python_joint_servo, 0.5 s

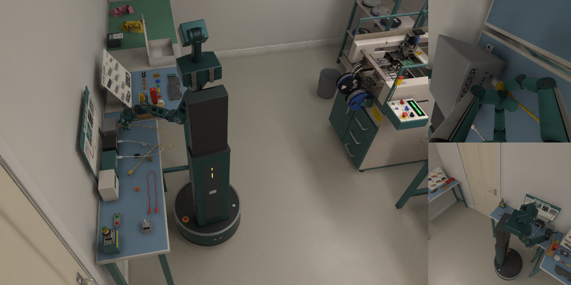R joints -47 16 75 -118 36 -66, 381 471 902, 10 56 -82, -15 -81 -57, 22, tips 0 22 114, 15 9 135, -16 9 135. Torso joints 765. Base. Camera -1386 348 2606, 63 -19 -75, -30 -95 -1
arm.servo_j([-0.816, 0.277, 1.310, -2.052, 0.631, -1.158])
arm.gripper.move(0.022)
arm.move_thumb(0.000, 0.022, 0.114)
arm.move_index(0.015, 0.009, 0.135)
arm.move_middle(-0.016, 0.009, 0.135)
torso.move(0.765)
base.move(0.000, 0.000, 0.000)

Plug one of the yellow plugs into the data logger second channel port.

arm.servo_j([-0.829, 0.312, 1.261, -2.042, 0.613, -1.171])
arm.gripper.move(0.019)
arm.move_index(-0.014, -0.008, 0.097)
arm.move_middle(0.016, -0.005, 0.097)
